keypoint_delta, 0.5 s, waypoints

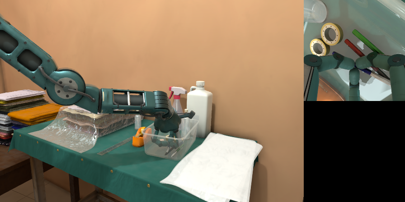R 69 339 799, 12 94 32, -33 34 -88, 7, tips 0 -9 136, 10 6 136, -12 7 136. Camera 351, 0 21 98, 100 0 0

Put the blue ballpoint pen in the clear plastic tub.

R498493495504495512494506486t500491501i507504501m497502501
